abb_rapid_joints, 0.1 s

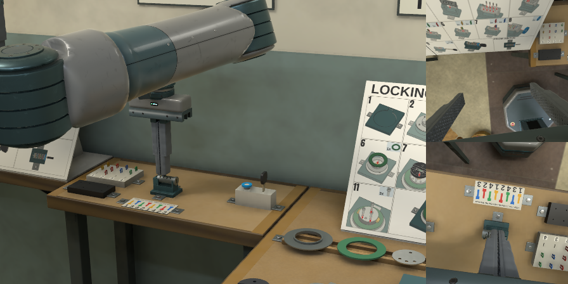R joints 95 24 -109 82 -83 74 61, 690 -133 60, 1 0 -100, 9 100 0, 1. L joints 115 44 -98 95 -72 97 -129, 613 272 306, 0 0 -100, 0 -100 0, 128. Torso joints 666. Camera -635 -754 590, 89 34 -31, 35 -94 -2
T_ROB_R: MoveAbsJ [95.4,23.9,-108.8,81.8,-83.3,73.9,61.1], vmax, fine, tool0;
T_ROB_R: g_MoveTo 0.8;
T_ROB_L: MoveAbsJ [114.6,43.5,-98.4,94.9,-71.7,97.1,-128.7], vmax, fine, tool0;
T_ROB_L: g_MoveTo 128.0;
Set_torso [665.8];

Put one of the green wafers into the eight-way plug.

T_ROB_R: MoveAbsJ [95.4,23.8,-109.4,81.7,-83.6,73.2,61.2], vmax, fine, tool0;
T_ROB_R: g_MoveTo 0.4;
T_ROB_L: MoveAbsJ [114.6,43.5,-98.4,94.8,-71.7,97.1,-128.8], vmax, fine, tool0;
